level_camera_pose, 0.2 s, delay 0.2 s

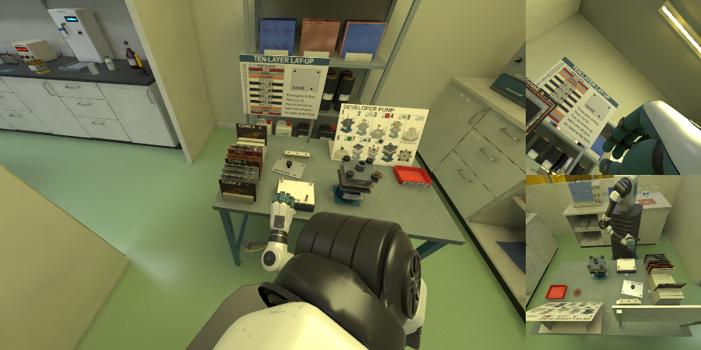R 65 577 435, 21 33 92, 0 -94 34, 6, tips 15 36 124, 21 58 125, 4 58 125, -12 58 121, -27 60 109. Base. Head -52 46. Camera 706, 0 72 70, 100 0 0
R516644359521533592500406534006t500500500i500500500m500500500r500500500l500500500 B500500500 E500500

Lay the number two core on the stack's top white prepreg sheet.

R495636369519559579510419558006
